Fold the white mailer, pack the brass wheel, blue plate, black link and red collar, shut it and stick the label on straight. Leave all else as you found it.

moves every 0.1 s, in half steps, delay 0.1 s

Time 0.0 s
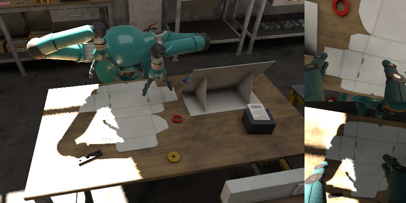C542 R442682514500600500593500537126t500425646i512574647m488574647e369642503 L509703503499600500407499463126t500575645i512426647m488426647e569656548

hold
R500496500 L500496500
R500484500e508502488 L500484500e500502496
R499470503e510498480 L500468500e499494494
R500458500497500499500e510484484 L500456500497500499500e496480497
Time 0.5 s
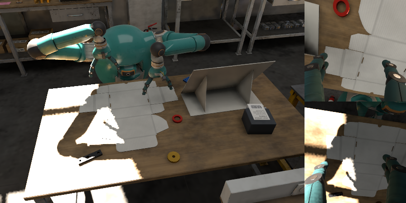C542 R442680514500600500593500537126t500425646i512574647m488574647e370642502 L509700503499600500407499464126t500575645i512426647m488426647e568656547

R498448501e512476488 L500448500e496472500
R499442503e513472490 L499442503e492464502
R501448502e509468496 L500446500e493460503
R500456500e504468500 L500454500e494462505
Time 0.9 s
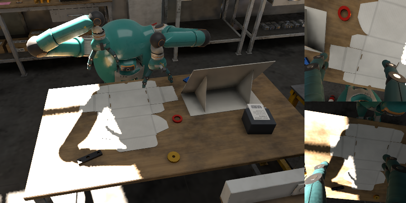C542 R441668515501600498593500537126t500425646i512574647m488574647e372637500 L509688503500600498407499463126t500575645i512426647m488426647e567650547

R498462501e503468501 L500460500e494464507
R499458503498500501500e502464504 L498456501e493458510
R501462502e501464506 L498462501497500499500e493460510
R500466500e498470505 L499468503e493468510
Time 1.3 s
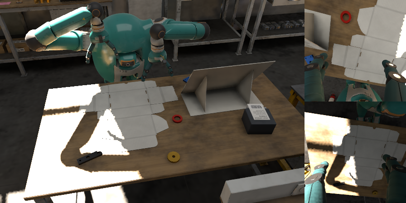C542 R441659515501600498593500537126t500425646i512574647m488574647e373630500 L509678503500600498407499463126t500575645i512426647m488426647e566641549

R500462500e499468507 L500462500e490462511
R500460500499500498500e498464510 L500458500e489456514
R500464500e498468510 L500464500e487460515
R499466498500500500500e501472511 L500468500e485462516
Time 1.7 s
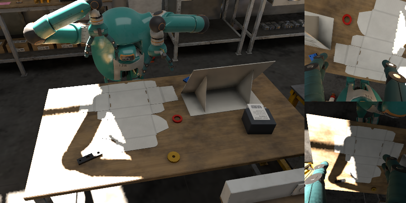C542 R441651515501600497593500537126t500425646i512574647m488574647e373623502 L509670503500600497407499463126t500575645i512426647m488426647e564633551

R501474497503500501500e501476511 L501476497503500501500e484468518
R502490495504500503500e502490510 L501494497e485480516
R502502495503500501500e504504500 L501506497503500501500e493498508
L501510497503500501500
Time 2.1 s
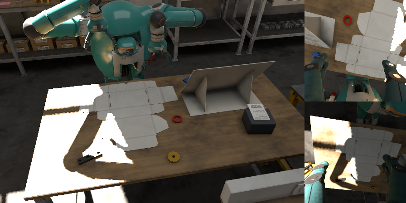C542 R442646515500600499593500538126t500425646i512574647m488574647e373618504 L509666503500600499407499464126t500575645i512426647m488426647e561626555

L502506499
hold
R499496503
R512496503499500494500 L505492506497500499500
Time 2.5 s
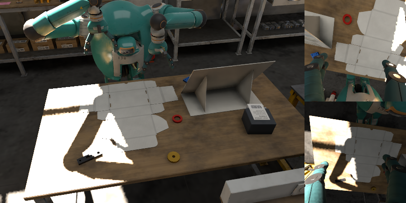C542 R442647514500600500593500537126t500425646i512574647m488574647e374619503 L509668503499600500407499463126t500575645i512426647m488426647e561627555

R549494506503500474500e496490506 L522482519491500495500e524468533
R592484503504502452500e494494505 L543468535484500494500e544456557
R628460487493504428500e500512496 L560454554476500491500
R645436466479502413500e505532487 L572452566473500489500
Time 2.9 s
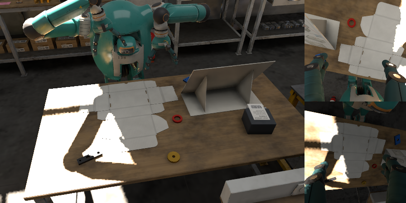C542 R456644514525597501590477536126t500425646i512574647m488574647e373618504 L516663508503600491407499463126t500575645i512426647m488426647e566622561

R636404446463500407500 L578444567470500488500
R613376434450498411500 L578442567470500488500
R584358439439494416500 L576444568472500487500
R558350453431490424500 L576446568472498487500
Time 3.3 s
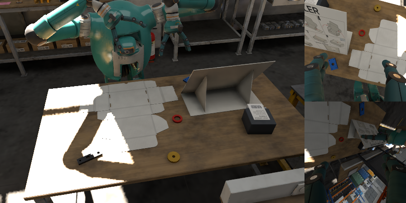C542 R484622502577559478561439551126t500425646i512574647m488574647e374624502 L533651521511594469407499464126t500575645i512426647m488426647e580617583

R533346476424488432500 L575448567472498487500
R515348500417486440500 L570452560474500488500
R500362529412482448500 L555462547481500491500
R488380550412480457500e490512502 L538474533487500495500
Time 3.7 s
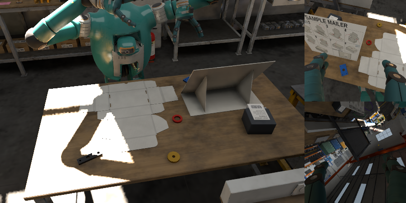C542 R491589498596502470528458586126t500425646i512574647m488574647e373628501 L549640534520584450407500463126t500575645i512426647m488426647e588616610

R480404567411480466500e481504507 L518486516494500496500
R477432579410480473500
R479464583415482482500e460468528
R480484584418482490500
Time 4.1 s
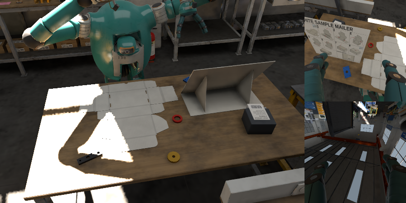C542 R487571514595469496510517598126t500425646i512574647m488574647e369629503 L552638537521582447407500463126t500575645i512426647m488426647e588616620

R480500580422484494500
R482516566428488498500
R484534556430492502500
R485558549421492510500
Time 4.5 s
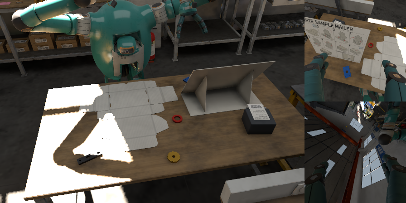C542 R483572530593471523502567574126t500425646i512574647m488574647e358613515 L552638537521582447407500463126t500575645i512426647m488426647e588616620

R486584542409494518500
R484606523404498525500
R483620501403502530500
R478620473409506536500
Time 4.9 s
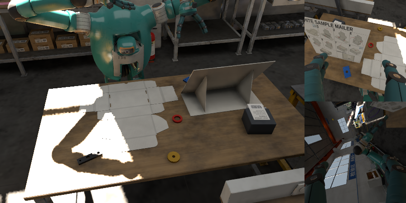C542 R480592537594505534488598517126t500425646i512574647m488574647e352605525 L552638537521582447407500463126t500575645i512426647m488426647e588616620

R472614449415510540500
R461606421419514544500
R450600402422520550500
R430588387424526555500
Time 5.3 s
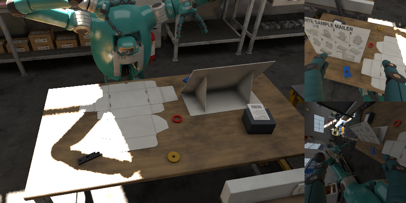C542 R472618524587549510459582461126t500425646i512574647m488574647e349602530 L552638537521582447407500463126t500575645i512426647m488426647e588616620

R409574377429532560500e489510505
R386558379440538565500e492510502
R366548388452544568500e495506503
R376530423469540561500e498500501
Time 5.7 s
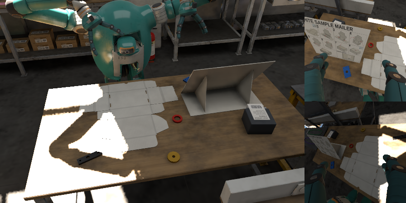C542 R450633498554575462420530448126t500425646i512574647m488574647e346604532 L552638537521582447407500463126t500575645i512426647m488426647e588616620

R400522461485532549500e503498496
R442512485496518529500e505498496
R479506497499506512500
hold
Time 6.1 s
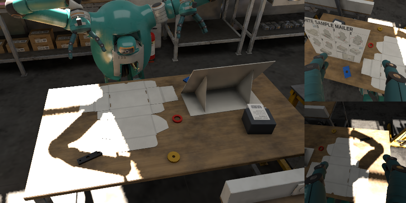C542 R431637489522582447407501463126t500425646i512574647m488574647e346604533 L552638537521582447407500463126t500575645i512426647m488426647e588615620

hold
hold
hold
B498499499
B491494494
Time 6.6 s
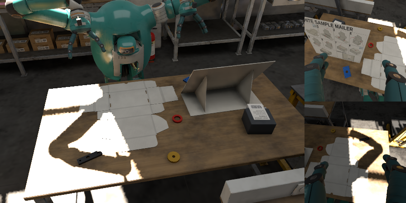C542 R431638489522582446407500463126t500425646i512574647m488574647e346604533 L552638537521582447407500463126t500575645i512426647m488426647e588615620

B479488487
B466481479
B456475473
B450471469
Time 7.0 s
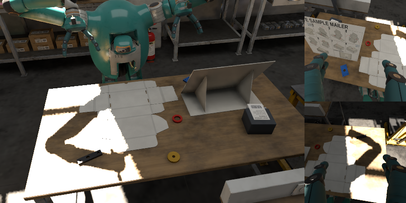C542 R421638495519582446406500466126t500425646i512574647m488574647e336604542 L543638539519582446406500467126t500575645i512426647m488426647e581615621

B448470468
B449471468
B452473471
B459477475
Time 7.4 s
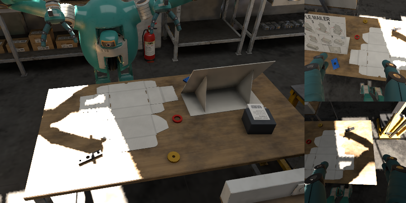C542 R390638516515582444403500475126t500425646i512574647m488574647e311604570 L516638548514582445403500476126t500575645i512426647m488426647e562615625

B470483481
B482490488
hold
hold
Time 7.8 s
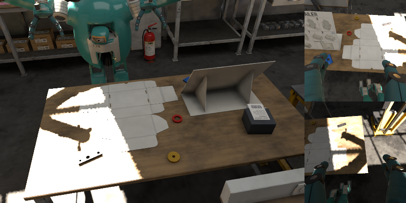C542 R372637531512581443402501481126t500425646i512574647m488574647e297604589 L499637555511582443402501481126t500575645i512426647m488426647e551615629

hold
hold
hold
hold
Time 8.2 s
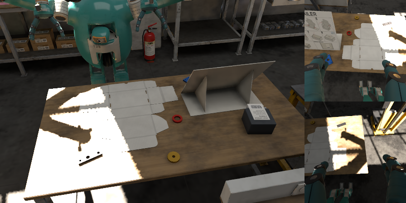C542 R373638530511582444402500481126t500425646i512574647m488574647e297604589 L501638554511582444402500481126t500575645i512426647m488426647e551615628

hold
hold
hold
hold
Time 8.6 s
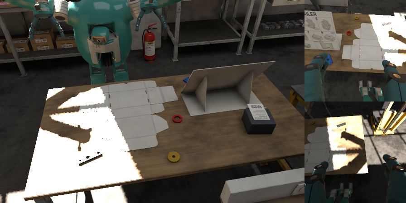C542 R373638530511582443402500481126t500425646i512574647m488574647e297604589 L501638554511582444402500481126t500575645i512426647m488426647e551615629

Lt500501500i500499500m500499500
Lt500506497i500494497m500494497
Lt500515490i500484491m500484491
Lt500523483i500477485m500477485
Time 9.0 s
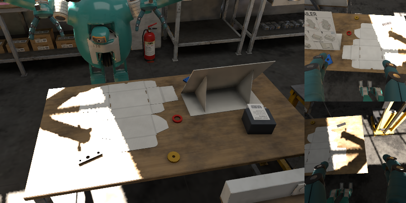C542 R373638530511582443402500481126t500425646i512574647m488574647e297604589 L500638554511582444402500481126t500577645i512425646m488425646e551615629

Lt500521483i500477485m500477485
Li500485489m500485489
hold
hold
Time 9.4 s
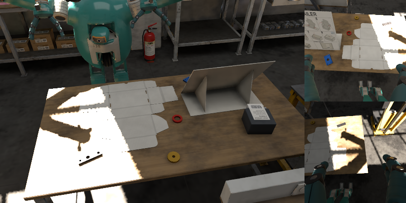C542 R373638530511582443402500481126t500425646i512574647m488574647e297604589 L500638554511582444402500481126t500600628i512400631m488400631e551615629

hold
L490524487504500500500
L480552472510500502500
L472578458514500502500
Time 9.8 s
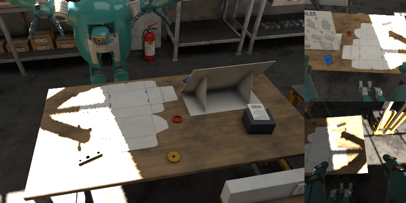C542 R373637530511582443402500481126t500425646i512574647m488574647e297604589 L500639553511583445402500481126t500602626i512398629m488398629e551616627

L466592450514500502500
L460600448517500503500
L459600446517500503500
L459600446517500503500e472538420
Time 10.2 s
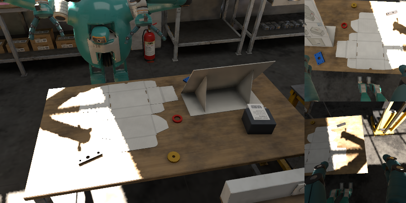C542 R373638530511582443402500481126t500425646i512574647m488574647e297604589 L492659544509589455402501481126t500602626i512398629m488398629e548622611

L460600448517500503500
L460600448517500503500
L459602446517500503500
L461600445517500503500
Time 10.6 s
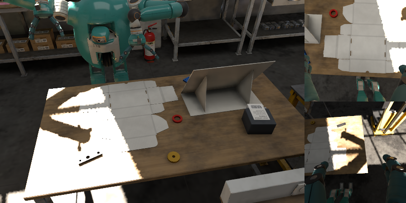C542 R373638530511582443402500481126t500425646i512574647m488574647e297604589 L483681532507594467402501481126t500602626i512398629m488398629e541631594

L462600447515500504500
L460598448514500502500
L463594449514500502500
L470576459512500503500
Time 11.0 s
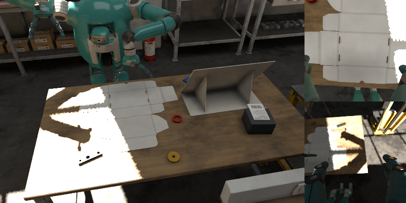C542 R373638530511582443402500481126t500425646i512574647m488574647e297604589 L475703521506598480402502481126t500602626i512398629m488398629e530644580

L480554472510500502500
L489528485
L496510495
hold
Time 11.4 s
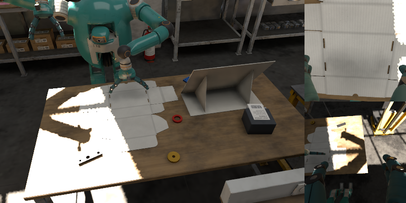C542 R373638530511582443402500481126t500425646i512574647m488574647e297604589 L470715515505599488402502481126t500602626i512398629m488398629e521651574

hold
L499522498
L496544495
L494556496
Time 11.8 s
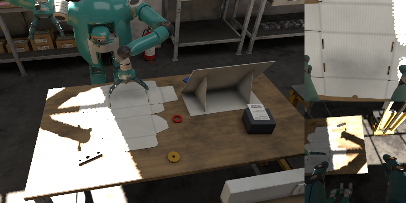C542 R373637530511582443402500481126t500425646i512574647m488574647e297604589 L469717515504599487402502481126t500602626i512398629m488398629e521652574

L496552495
L498542496
L497530499
L500516500
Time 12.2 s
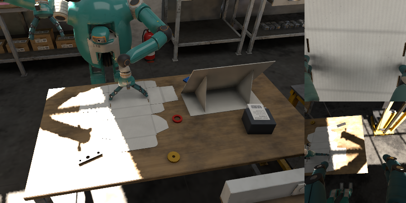C542 R373638530511582443402500481126t500425646i512574647m488574647e297604589 L469728514504599487402502481126t500602626i512398629m488398629e519658573

hold
L501510502
hold
L499510503
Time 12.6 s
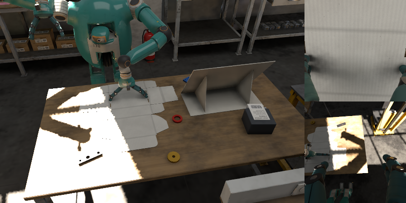C542 R372638530511582443402500481126t500425646i512574647m488574647e297604589 L468729514504599486402501482126t500602625i512398629m488397628e519658573

L488512508
L475516514
L456516523
L443516529
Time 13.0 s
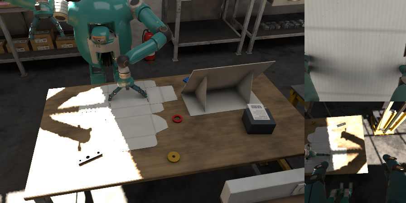C542 R373638530511582443402500481126t500425646i512574647m488574647e297604589 L466729514503599486402501481126t500602625i512398629m488396627e518659573

L436518532m500503502
L435518530501500497500m500504503
L433518531
L437518530m500505504
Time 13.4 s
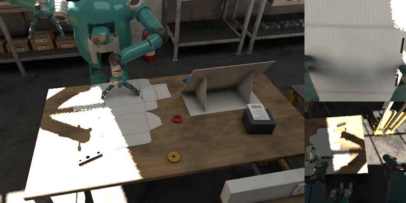C542 R373638530511582443402500481126t500425646i512574647m488574647e297604589 L454729520503599486402500481126t500602625i512398628m488395627e513660570

L442518514
L450518497m500506504
L464518484m500506505
L478518477m500507505
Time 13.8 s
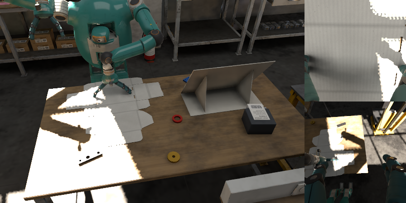C542 R373638531511582443402500481126t500425646i512574647m488574647e297604589 L443729522503599486402500481126t500602625i512398628m488395627e505661567

L489518481m500507505
hold
Lm500508506
hold
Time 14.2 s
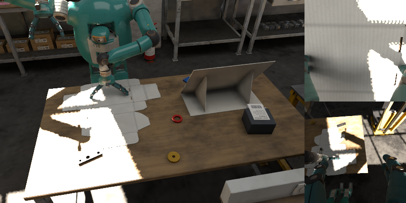C542 R373637531511582443402500481126t500425646i512574647m488574647e297604589 L440729519503599486402501481126t500602625i512398629m488396627e501661566

L499518498
L495518498t500500501m500508506
L491518500m500509506
L486518502501502497500
L478518504502504499500m500509506
L478518506t500498502
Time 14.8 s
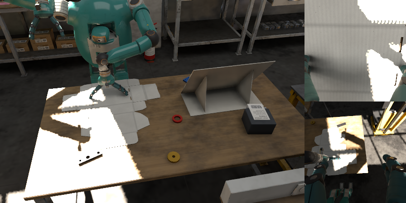C542 R373637531511582443402500481126t500425646i512574647m488574647e297604589 L439729519504599486402501482126t500604624i512398629m488397628e500661565

L483518506t500497502
L489518505500502500500
Lt500496502
Lt500497502
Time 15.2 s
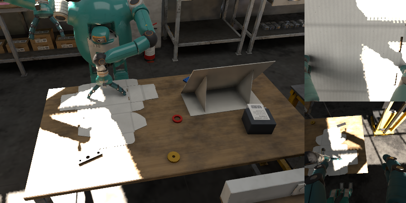C542 R373637530511582443402500481126t500425646i512574647m488574647e297604589 L436729519504599486402501483126t500603625i512398629m488398628e498661565

L495518504502502499500t500497502
hold
L496514506
L496492506
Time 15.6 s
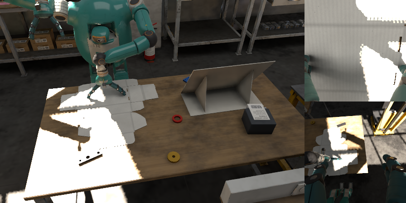C542 R373638530511582443402500481126t500425646i512574647m488574647e297604589 L436729519504599486402501483126t500602625i512398629m488398629e498661565

L498464505
L498432501
L500412500t500501500m500496498
L501408502t500502499m500493496
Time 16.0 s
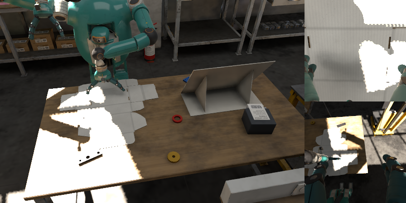C542 R372637530511582443402500481126t500425646i512574647m488574647e297604589 L436718520504599486401502484126t500600627i512398629m488405633e499657564

L500412500m500494496
L500426500
L500446500m500499499
L500472500
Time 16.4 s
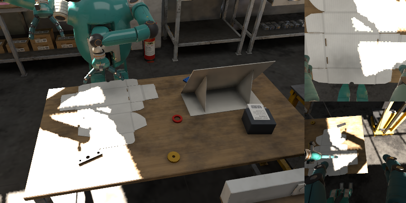C542 R372637530511582443402500481126t500425646i512574647m488574647e297604589 L436701520504599486401502483126t500602626i512398629m488398629e499646563

L500492500
hold
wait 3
L500504500
hold
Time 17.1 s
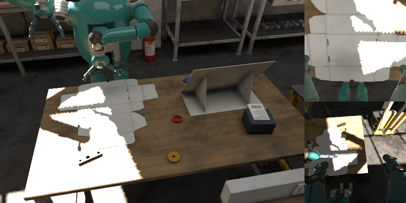C542 R373637530511582443402500481126t500425646i512574647m488574647e297604589 L436698520504599487401502484126t500602626i512398629m488398629e499644563

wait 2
Lt500499501i500501501m500501501
Lt500493506i500507506m500508506
Lt500483514i500518513m500518513
Lt500477517i500523515m500524515
Lt500479514i500522513m500521513
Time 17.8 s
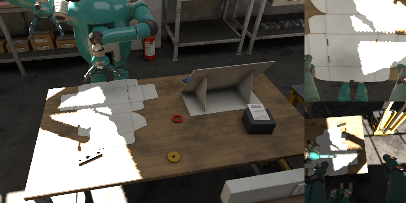C542 R373637530511582443402500481126t500425646i512574647m488574647e297604589 L436699520504599487401502484126t500596632i512404634m488405634e499644563

Lt500487508m500514507
hold
Li500503501
hold
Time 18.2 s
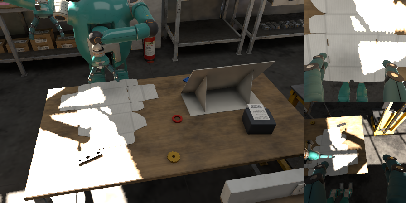C542 R373637530511582443402500481126t500425646i512574647m488574647e297604589 L436699520504599487401502484126t500576645i512425646m488425646e499644563

hold
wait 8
R513520485506498499500t500508500i500492500m500492500 L524504491500500504500t500492500i500508500m500509500
R525542468514498496500t500512500i500488500m500488500 L551508481502500510500t500488500i500512500m500512500
R539562451520498495500t500511500i500489500m500489500 L578512473503498516500i500511500m500511500
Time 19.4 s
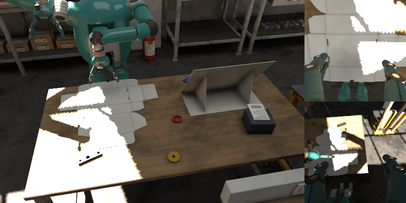C542 R373639529512583445402501480126t500427646i512572647m488572647e298604588 L437699519503599487401501484126t500573646i512428647m488428647e501645564

R548574442523496493500t500509499i500490499m500490499 L595512467504498518500t500491499i500511499m500511499
R552582436525496493500t500507500i500489500m500489500 L603512465505500520500t500493500i500511500m500511500
R552582436525496493500t500506500i500489500m500489500 L604512463503500521500t500494500i500511500m500511500
R550582437525494493500t500506500i500488500m500488500e561508432 L604514463503498521500t500494500i500512500m500512500
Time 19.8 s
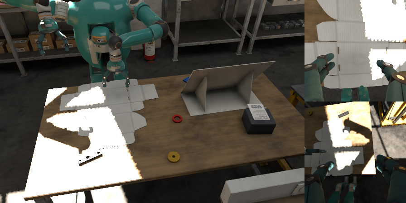C542 R383654518517590460403509479100t500440646i512557647m488557647e306603575 L456701512490599490402489483099t500560646i512443647m488444647e516648570

R550582437525494493500t500507499i500489497m500489497e564518433 L602516463505498520500t500493500i500512497m500512496e529512515
R552582436523496493500t500507500i500489493m500489493 L598522465505498520500t500493499i500512492m500512491e525522519
R552582436523496493500t500508500i500487487m500487487 L587530468502498519500t500492500i500513486m500513485
R550586437525496493500t500508498i500489487m500489487 L560556481501500513500t500491498i500510487m500508490
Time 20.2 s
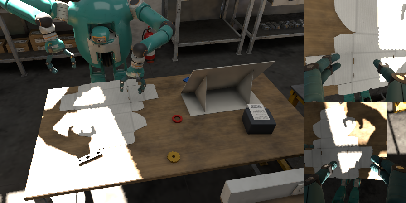C542 R394672504523595479404518478077t500448645i512542644m488542644e320607560 L477704504475597493405474481076t500552646i512459644m488459643e524652576

R550582437525496493500t500509494i500496493m500496493 L530566488500500504500t500491494i500504493m500504493
R545582439523496493500t500509491i500498496m500498496 L509568496t500490491i500502497m500502497
R536586446519498493500t500510488i500499498m500499498 L502554499500500500500t500490487i500501499
R523588459514498496500t500510493i500499499m500499499 L500528500t500496493
